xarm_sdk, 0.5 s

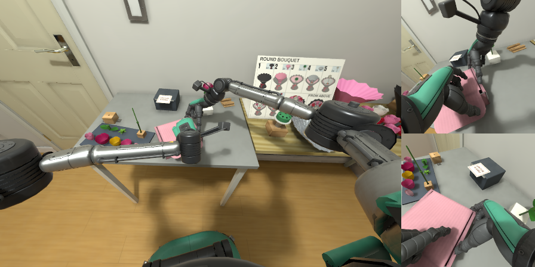R 586 -93 61, -37 34 -87, 90 38 -23, 69, tips 14 -12 123, 15 101 125, 7 43 74, -10 40 66, -21 39 60. L 495 -83 86, 32 -24 -92, -94 -23 -27, 56, tips 15 2 125, 15 -96 125, 6 -43 74, -10 -40 66, -21 -39 59. Base. Camera 146 -19 490, 64 -18 -75, -23 -97 3
right.set_servo_cartesian([585.8, -93.4, 61.4, -165.0, -26.0, 106.1])
right.set_gripper_position(612)
right.move_thumb(14.1, -11.7, 123.1)
right.move_index(15.5, 101.4, 125.1)
right.move_middle(6.6, 43.5, 74.0)
right.move_ring(-9.6, 40.0, 65.7)
right.move_little(-21.5, 39.0, 59.6)
left.set_servo_cartesian([494.7, -83.5, 86.1, -163.6, -17.1, -81.3])
left.set_gripper_position(499)
left.move_thumb(15.2, 1.6, 124.9)
left.move_index(15.1, -96.2, 125.0)
left.move_middle(5.7, -43.3, 74.1)
left.move_ring(-10.0, -40.4, 65.9)
left.move_little(-21.1, -39.1, 59.2)
base.move(0.0, 0.0, 0.0)

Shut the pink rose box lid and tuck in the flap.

right.set_servo_cartesian([583.8, -95.0, 52.2, -166.0, -25.9, 106.9])
right.set_gripper_position(484)
right.move_thumb(5.2, -0.2, 123.7)
right.move_index(15.4, 97.3, 126.8)
right.move_middle(6.6, 43.5, 74.1)
right.move_ring(-9.6, 40.2, 65.4)
right.move_little(-21.1, 39.1, 59.2)
left.set_servo_cartesian([504.5, -81.3, 71.9, -152.9, -16.0, -84.4])
left.set_gripper_position(513)
left.move_thumb(15.2, 3.6, 123.9)
left.move_index(15.1, -96.5, 125.3)
left.move_middle(5.6, -43.3, 74.2)
left.move_little(-20.6, -38.9, 59.2)
